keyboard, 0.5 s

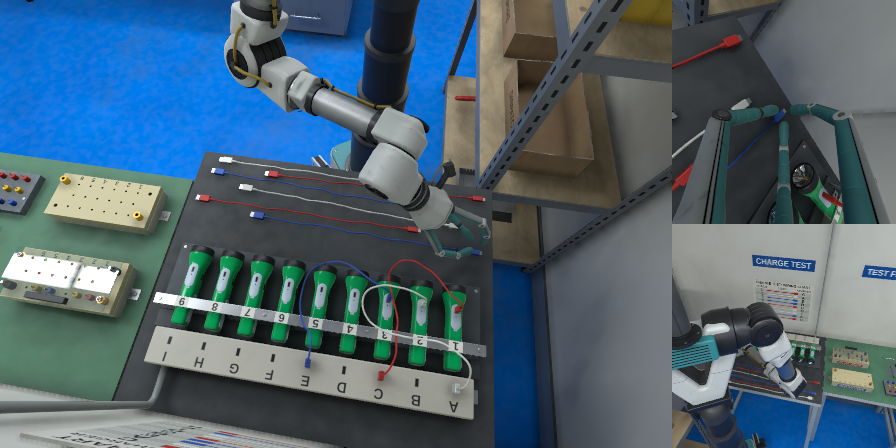R 290 757 308, 70 70 -15, 17 -36 -92, 21, tips 0 -17 200, 15 8 200, -15 8 200. Base. Camera 1594, 0 91 42, 100 0 0

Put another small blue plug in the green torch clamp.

> d6 f15 s8 q1
